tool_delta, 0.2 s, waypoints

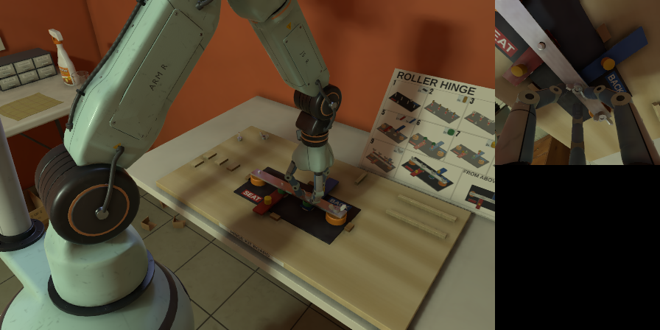R 133 574 694, 0 100 0, 95 0 -32, 29, tips 0 -26 147, 16 11 145, -19 11 147. Base. Camera 650, -2 57 82, 100 4 0

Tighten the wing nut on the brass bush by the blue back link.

R499500491500500500497t500500500i493499497m500500500 B500500500
